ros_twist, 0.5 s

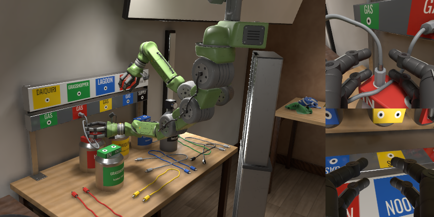R 572 -300 393, 51 -2 -86, 34 92 18, 34, tips 18 -25 147, 18 25 146, -18 25 146, -18 -25 147. L 686 -45 220, 94 34 -2, 34 -94 0, 26, tips 19 21 147, 18 -21 146, -18 -20 146, -18 23 147. Base. Camera 39 1268 767, 19 -94 -28, -98 -21 4

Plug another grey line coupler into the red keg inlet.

right_twist: {linear: {x: 0.001, y: 0.000, z: 0.000}, angular: {x: 0.00, y: 0.00, z: 0.00}}
right_gripper: {position: 0.033}
right_thumb: {thumb_x: 0.000, thumb_y: 0.000, thumb_z: 0.000}
right_index: {index_x: 0.000, index_y: 0.000, index_z: 0.000}
right_middle: {middle_x: 0.000, middle_y: 0.000, middle_z: 0.000}
right_ring: {ring_x: 0.000, ring_y: 0.000, ring_z: 0.000}
left_twist: {linear: {x: -0.103, y: -0.038, z: 0.044}, angular: {x: 0.00, y: 0.00, z: 0.00}}
left_gripper: {position: 0.033}
left_thumb: {thumb_x: 0.000, thumb_y: 0.004, thumb_z: 0.000}
left_index: {index_x: 0.000, index_y: -0.004, index_z: 0.000}
left_middle: {middle_x: 0.000, middle_y: -0.005, middle_z: 0.000}
left_ring: {ring_x: 0.000, ring_y: 0.006, ring_z: -0.002}
cmd_vel: {linear: {x: 0.000, y: 0.000}, angular: {z: 0.000}}
